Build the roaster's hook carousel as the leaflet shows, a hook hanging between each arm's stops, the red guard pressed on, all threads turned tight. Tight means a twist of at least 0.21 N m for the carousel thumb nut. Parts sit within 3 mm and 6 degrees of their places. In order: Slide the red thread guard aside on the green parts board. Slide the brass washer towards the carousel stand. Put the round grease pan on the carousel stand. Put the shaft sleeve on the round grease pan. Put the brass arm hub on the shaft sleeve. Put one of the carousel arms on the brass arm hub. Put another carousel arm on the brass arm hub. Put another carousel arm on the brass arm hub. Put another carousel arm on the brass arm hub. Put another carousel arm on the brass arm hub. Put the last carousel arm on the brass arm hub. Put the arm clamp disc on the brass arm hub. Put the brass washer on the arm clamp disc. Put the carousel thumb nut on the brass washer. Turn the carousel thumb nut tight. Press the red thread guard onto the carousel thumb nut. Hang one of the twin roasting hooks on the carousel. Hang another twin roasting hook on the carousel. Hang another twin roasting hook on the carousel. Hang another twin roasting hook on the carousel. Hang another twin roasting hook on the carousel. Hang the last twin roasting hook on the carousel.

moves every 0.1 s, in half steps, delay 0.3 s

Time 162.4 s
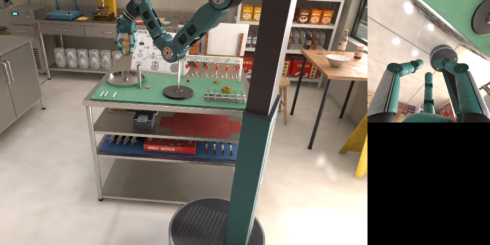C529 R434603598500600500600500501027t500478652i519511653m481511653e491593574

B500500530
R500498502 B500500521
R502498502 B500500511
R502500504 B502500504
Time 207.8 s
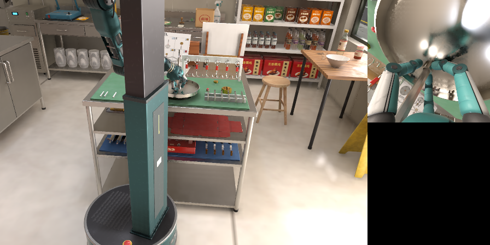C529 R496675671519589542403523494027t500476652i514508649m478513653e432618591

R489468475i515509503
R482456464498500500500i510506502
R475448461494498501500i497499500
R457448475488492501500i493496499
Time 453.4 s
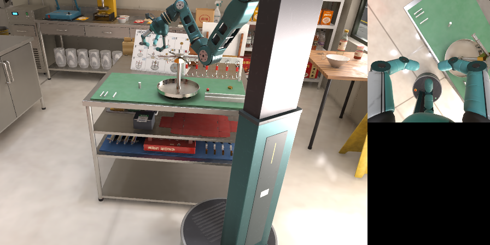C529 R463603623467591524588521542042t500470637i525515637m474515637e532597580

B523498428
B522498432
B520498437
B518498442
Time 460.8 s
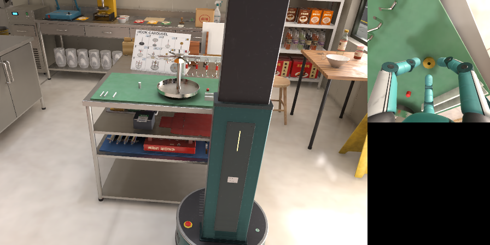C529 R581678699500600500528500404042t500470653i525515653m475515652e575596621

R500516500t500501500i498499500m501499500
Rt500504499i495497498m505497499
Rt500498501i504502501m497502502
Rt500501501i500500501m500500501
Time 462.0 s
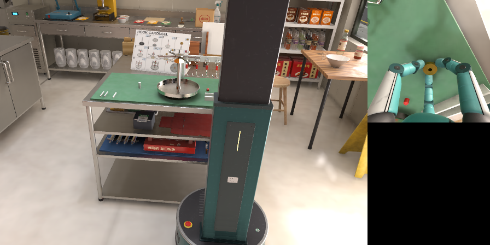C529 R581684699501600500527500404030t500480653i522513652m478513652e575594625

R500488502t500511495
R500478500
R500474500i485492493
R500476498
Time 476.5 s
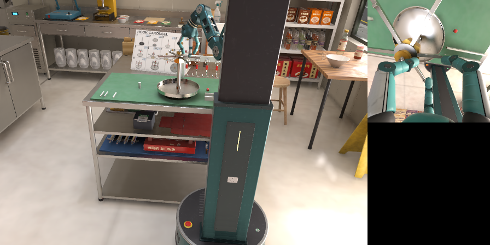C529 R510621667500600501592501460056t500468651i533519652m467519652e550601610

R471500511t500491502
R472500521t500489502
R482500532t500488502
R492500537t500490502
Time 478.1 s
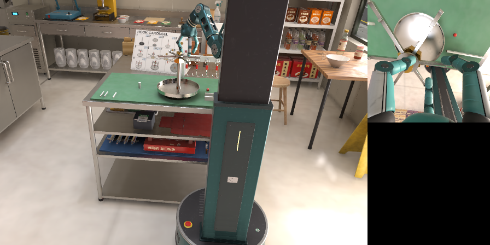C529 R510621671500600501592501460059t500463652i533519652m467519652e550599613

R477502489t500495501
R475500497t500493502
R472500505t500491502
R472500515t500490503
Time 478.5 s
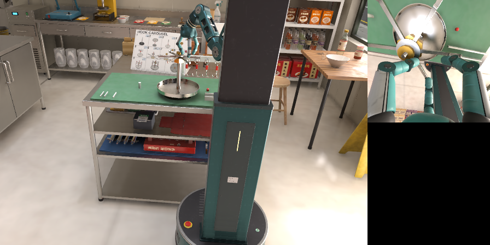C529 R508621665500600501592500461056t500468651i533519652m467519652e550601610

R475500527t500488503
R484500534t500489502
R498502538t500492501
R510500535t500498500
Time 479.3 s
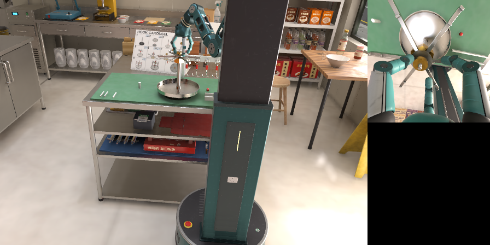C529 R501621671500600500592500461064t500455654i533519652m467519652e546598615

R527502491t500508499
R526500481t500509498
R519500470t500510498
R508500463
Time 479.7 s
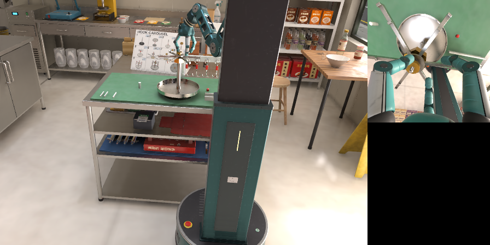C529 R506621673500600501592501461064t500456653i533519652m467519652e548598615

R494500462
R485500472
R478502482t500497501
R477502491t500494501
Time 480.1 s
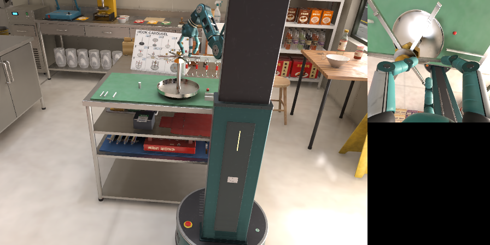C529 R510621669500600501592501460057t500466651i533519652m467519652e550600612

R474500499t500492502
R473500507t500491502
R474500517t500489502
R477500529t500488502
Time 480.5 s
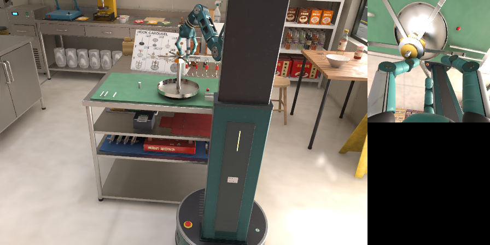C529 R506621664500600500592500461055t500468651i533519652m467519652e549601609

R488500536t500490502
R498502536
R495500527t500500501
R487498512t500504499
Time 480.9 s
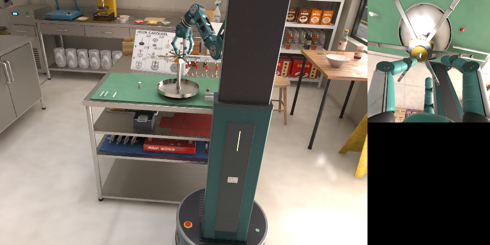C529 R501621665500600500592500462061t500461652i533519652m467519652e546599612

R488498501t500505499
R494500499t500504499
hold
R500500502
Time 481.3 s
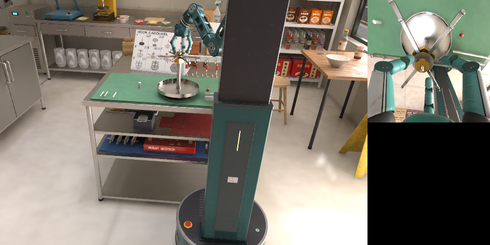C529 R499621671500600500592500461063t500457653i533519652m467519652e545597615

Rt500501500
hold
hold
R502498498
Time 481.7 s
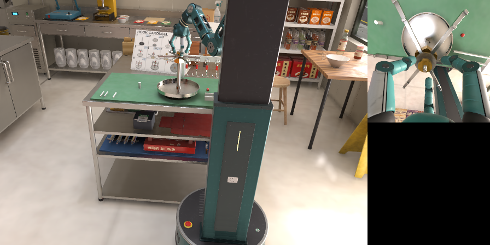C529 R498621671500600500592500461060t500461653i533519652m467519652e544597615

hold
hold
hold
R508502497
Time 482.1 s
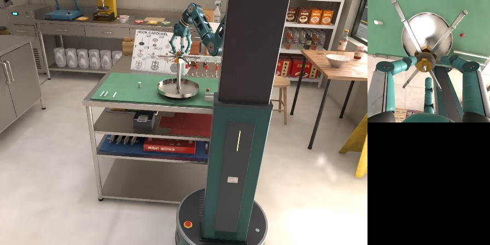C529 R499621671500600500592500461060t500462653i533519652m467519652e544597615

R516502496
R520502502
R523500511
R528500513t500504499
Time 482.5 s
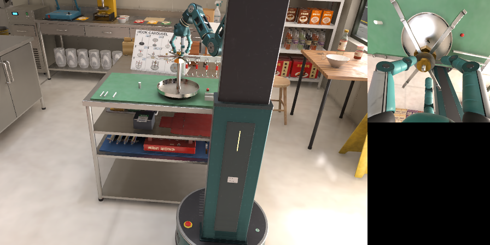C529 R499621671500600500592500461060t500462653i533519652m467519652e545597615

R529500507t500506499
R530500497t500507499
R529500487t500508498
R522500477t500509498
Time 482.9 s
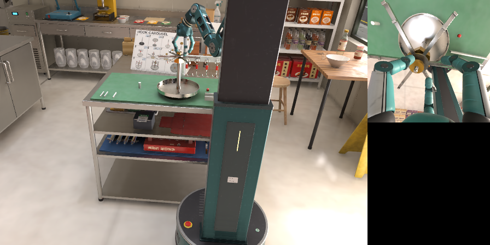C529 R503621672500600501592501461063t500457653i533519652m467519652e547598615

R515500470
R504500467t500506499
R496500466
R487500475t500498501
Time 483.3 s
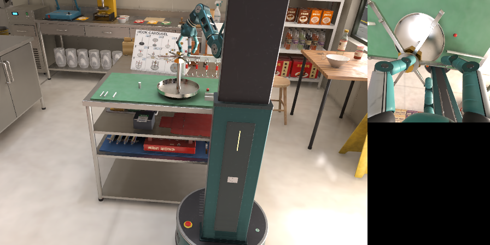C529 R509621672500600501592501460060t500461652i533519652m467519652e550599614

R482502482t500496501
R479502490t500494501
R475500497t500494501
R472500505t500492502
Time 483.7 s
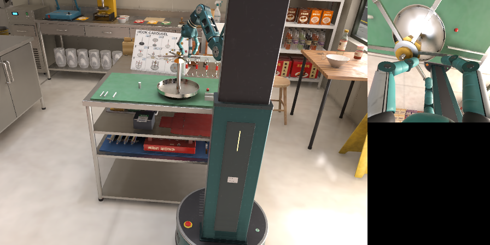C529 R509621665500600501592500461056t500467651i533519652m467519652e550601610

R469500514t500490502
R475500525t500488502
R484500534t500487503
R494500539t500489502
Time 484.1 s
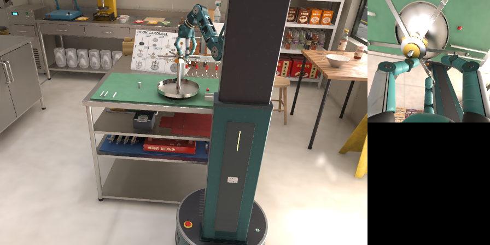C529 R505621663500600500592500461055t500468651i533519652m467519652e548601610

R508500537t500495501
R517500526t500502500
R520500516t500506499
R523498505t500506499
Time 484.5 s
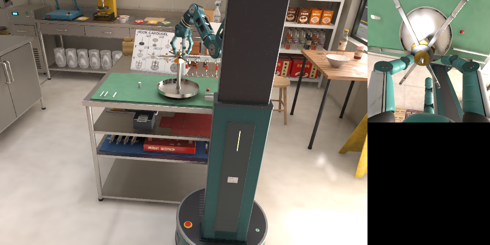C529 R501621668500600500592500461064t500456653i533519652m467519652e546598613

R522498501t500507499
R519500510t500509498
R518500516t500511498
R511500511t500508498
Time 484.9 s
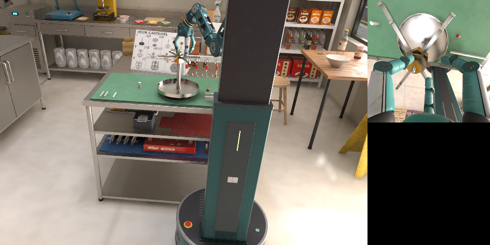C529 R505621673500600500592501461064t500455653i533519652m467519652e547598615

Rt500501500
Rt500497501
hold
hold
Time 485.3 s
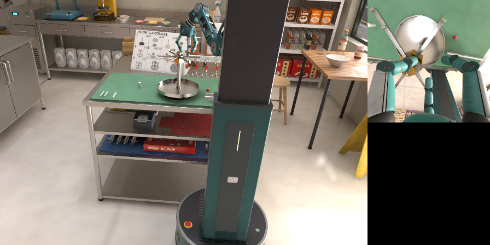C529 R508621675500600500592500461058t500465652i533519652m467519652e548597617

hold
R478498499
R453500495
R446500486500496500500
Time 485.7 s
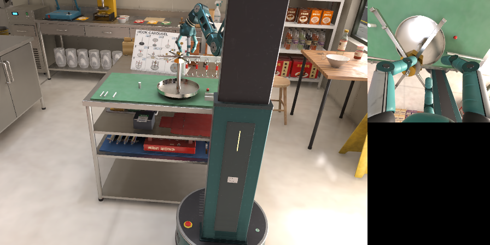C529 R507621675500600500592500461060t500462652i533519652m467519652e548597617

R454502481500486500500t500502500i498499500m502499500
R472500487500460500500t500504499i496498499m505497499
R493500495500432500500t500502500i499499500m501499500
R504500502500414500500
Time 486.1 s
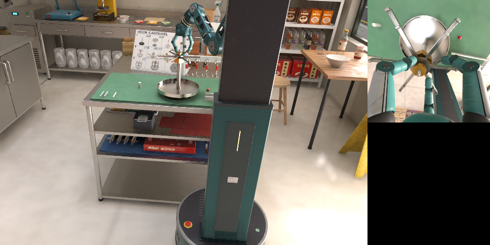C529 R500621674500600500592500462060t500462652i533519652m467519652e545596617

R502500502500410500500t500505499i494496499m506496499
R500498502498424502500t500502500i499500500m501499500
R498498500498444500500t500504501i497498501m503498501
R498500500500468500500t500503501i498499501m502499501
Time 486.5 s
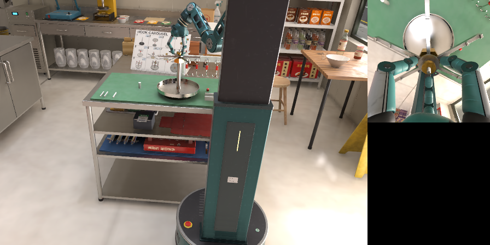C529 R496622672501600501600499507055t500465652i531518652m469518652e543593621

Rt500505500m503498500
Rt500506500i496498500m504497500
Rt500505500i496498500m504498500
R502500500t500505500i496498500m504498500
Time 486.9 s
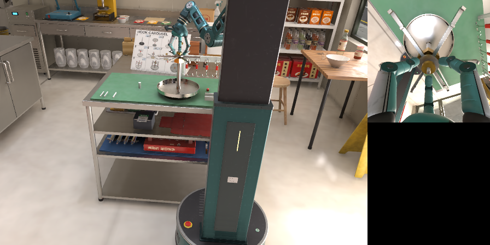C529 R496621672500600501588500548046t500469653i528516652m473516653e541589626

Rt500505500i496498500m504498500
Rt500505500i496498500m504498500
Rt500500499i496498500m504498500
Rt500499499i496498500m504498500
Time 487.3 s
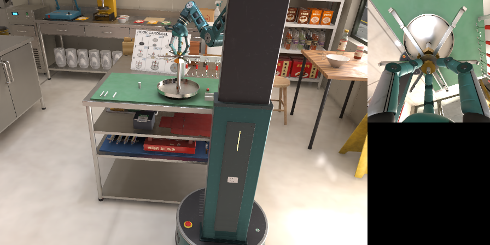C529 R496621672500600501587500549035t500476653i524514652m477513652e541589627

Ri499500500m504497500
Rt500506498i494496497m506496497
Rt500514495i485491492m514492492
Rt500516494i483490491m516491491
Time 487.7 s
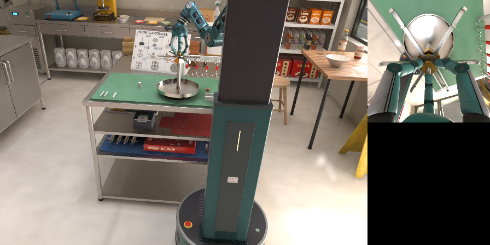C529 R496621672500600501587500548029t500477652i520512653m481511653e541589626

R500498500500504500500
R500498500500522500500t500514494
R500498500500544500500
R500498500500558500500i485491492
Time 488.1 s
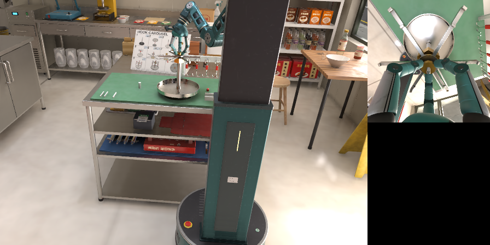C529 R496622672500600500588500548025t500478652i518511652m483510652e541589626

R500498500500566500500
R500498500500570500500
R500500500502570500500
R500498500502568500500
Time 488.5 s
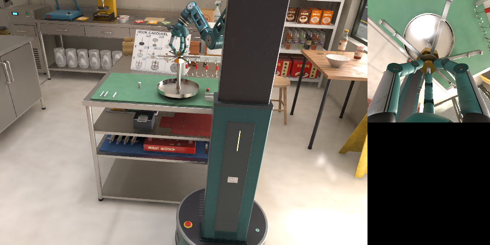C529 R496622672500600500596500528025t500478652i518510652m483510652e542591623

R500498500500568500500
R500498502500562500500
R500498502502552500500t500511496i489493495m511493494
R500498502502530500500t500504498i496498498m504498498
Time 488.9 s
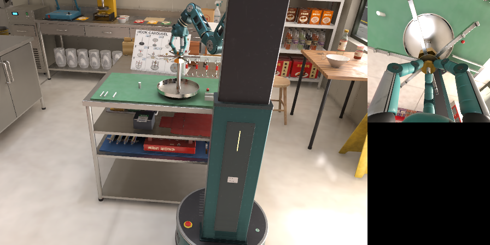C529 R496622672500600500595500470025t500478652i518510652m483510652e543595617

Rt500499500i501500500m499500500
Rt500499500
Rt500498500i501501500m499501500
R500500500t500498500i502501500
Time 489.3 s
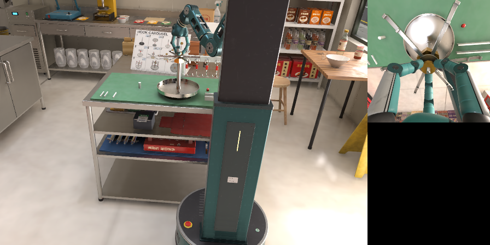C529 R496621672500600500578500438026t500478652i518511652m482510652e543597614

Rt500496500i503502500m498501499
Rt500498500i502501500
hold
Rm498501500
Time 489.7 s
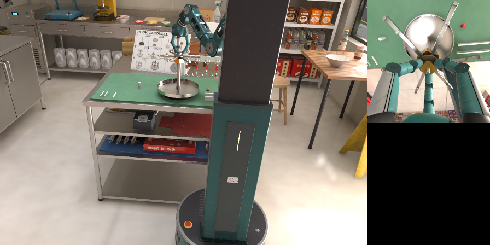C529 R496621672500600501578500437031t500475652i521512652m480512653e542597614

R500500500500498500500t500499500i501501500
R500500500500478500500
R502500500500452500500
R502500500500428498500
R500500500498410500500m499500500
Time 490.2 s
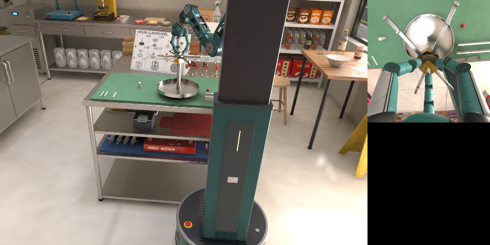C529 R496621672500600501578500438035t500473652i522513652m478513652e542597614

R500500500498404500500
R500500502500406500500i501500500
R500500502500422502500
R500500500498442502500t500503500i498499500m502499500
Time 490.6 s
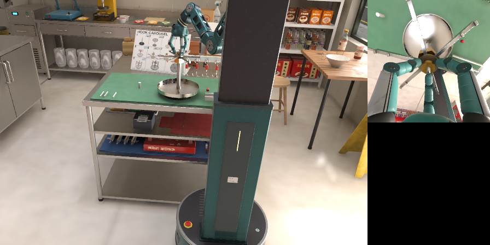C529 R496621672501600501597499474037t500473652i523513652m477513652e543595619

R500500500498468500500t500505500i496498500m503498500
R500498500t500505500
Rt500505500i496498500m503498500
Rt500500499i496498500m503498500
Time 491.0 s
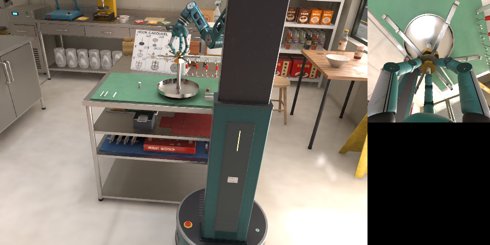C529 R496622672500600501593500537038t500473652i523514652m477514652e542590625

R500500500500500500500t500499499i496498500m503498500
Ri501500500m504498501
Rt500505499i495497498m504498499
Rt500512496i486492493m512493493
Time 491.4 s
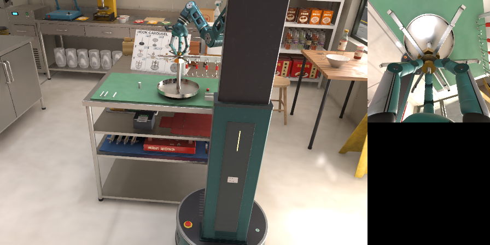C529 R496621672500600500589500545029t500476653i519511653m481511652e541589626

Rt500515494i482489490m517490490
R500500500500504500500
R502500500500522500500m516491491
R502500500500544500500
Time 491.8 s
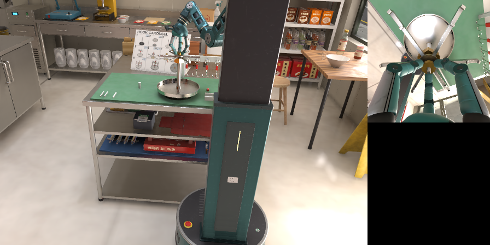C529 R496621672500600500589500546026t500478652i518511652m482510652e541589626

R500500500500560500500
R502500500500568500500t500515493i481489489m518490490
R502500500500570500500t500513495i483491491m515492492
R502500500500568498500t500514494i482490490m516491491
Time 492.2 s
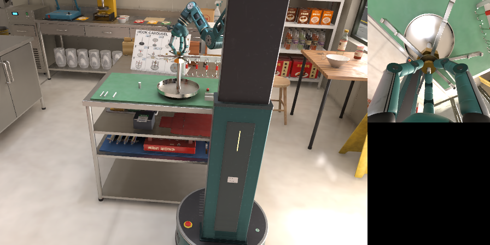C529 R496621672500600500597500525025t500478652i518510652m483510652e542591624

R502500500502568498500t500516493i479489488m519490489
R502500500502568500500t500518491i477488486m521488487
R502500500500562500500t500519491i476487486m522488487
R502498500500552500500t500514493i482490490m517491490
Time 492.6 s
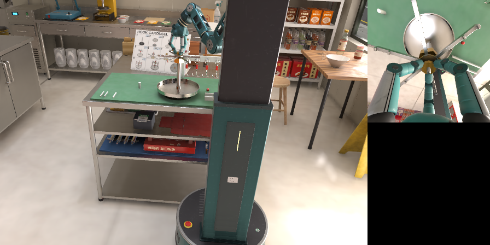C529 R496621672500600500596500473025t500478652i518510652m483510652e543595618

R502498500500532500500t500505498i494497497m506497497
Rt500499500i501500500m499500500
Rt500499500i501501500
Rt500498500i502501500m499500500
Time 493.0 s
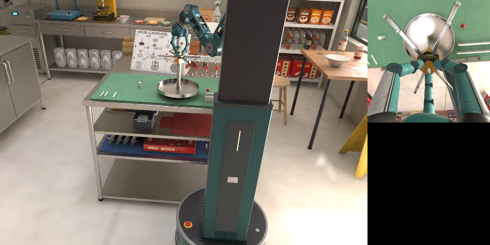C529 R496621672500600500577500436025t500478652i518510652m482510652e542597614

R500500500t500498500i502501500m499501500
Rt500497500i503502500m498501500
Ri502501500
Rt500499500i502501500m498501500
Ri502501500m498501500
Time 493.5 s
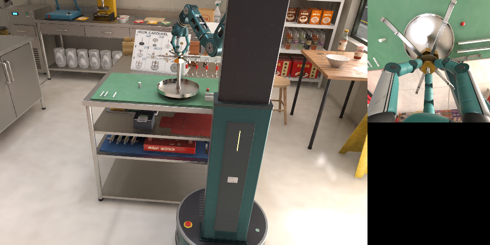C529 R496621672500600500576500435032t500474652i521512652m480512652e542597614

Rm498501500
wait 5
R500502498
hold
R498500500
hold
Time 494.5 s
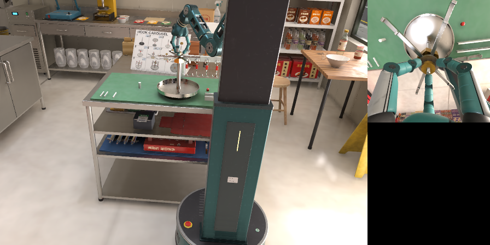C529 R496621672500600500576500435037t500473652i523513652m477513652e542597614

R500500500500496500500
R500500500500478500500
R502500500500454500500
R502498502500430500500
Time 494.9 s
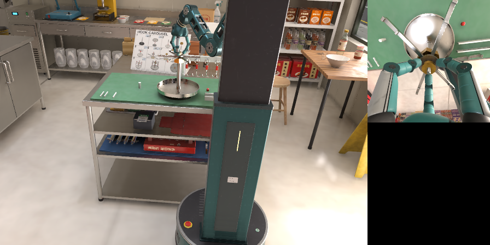C529 R496622672500600500576500435037t500473652i523513652m477513652e542597614

R500500502500412500500
R500500502500404500500
R500500502500408500500
R498498502500424502500
